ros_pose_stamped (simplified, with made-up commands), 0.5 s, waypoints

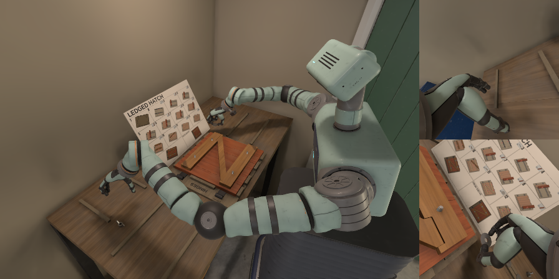R 561 -319 70, 1 -1 -100, 100 6 1, 13, tips 15 21 91, 14 56 92, 5 37 53. L 740 240 108, 1 1 -100, -93 -37 -1, 74, tips 12 4 104, 18 -82 105, 3 -83 105. Base. Camera 299 632 713, 23 -76 -60, -95 -30 1
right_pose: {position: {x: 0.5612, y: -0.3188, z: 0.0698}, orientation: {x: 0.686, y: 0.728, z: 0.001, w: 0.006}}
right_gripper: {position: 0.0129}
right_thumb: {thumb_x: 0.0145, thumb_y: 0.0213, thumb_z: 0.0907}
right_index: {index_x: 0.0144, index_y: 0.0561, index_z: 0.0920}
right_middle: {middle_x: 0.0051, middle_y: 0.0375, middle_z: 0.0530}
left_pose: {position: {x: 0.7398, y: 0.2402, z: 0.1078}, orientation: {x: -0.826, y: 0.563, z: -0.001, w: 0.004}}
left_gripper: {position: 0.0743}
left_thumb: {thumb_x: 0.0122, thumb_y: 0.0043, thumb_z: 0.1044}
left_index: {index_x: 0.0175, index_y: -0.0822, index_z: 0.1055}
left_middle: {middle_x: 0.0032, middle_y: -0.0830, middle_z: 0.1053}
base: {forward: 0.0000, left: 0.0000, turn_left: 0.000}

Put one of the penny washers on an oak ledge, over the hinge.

right_pose: {position: {x: 0.5508, y: -0.2300, z: 0.0664}, orientation: {x: 0.644, y: 0.765, z: 0.000, w: 0.002}}
right_gripper: {position: 0.0000}
right_thumb: {thumb_x: 0.0145, thumb_y: 0.0251, thumb_z: 0.0888}
right_index: {index_x: 0.0147, index_y: 0.0511, index_z: 0.0900}
right_middle: {middle_x: 0.0051, middle_y: 0.0375, middle_z: 0.0529}
left_pose: {position: {x: 0.7400, y: 0.2408, z: 0.1075}, orientation: {x: -0.826, y: 0.563, z: -0.001, w: 0.004}}
left_middle: {middle_x: 0.0033, middle_y: -0.0831, middle_z: 0.1053}
base: {forward: 0.0000, left: -0.0001, turn_left: 0.000}
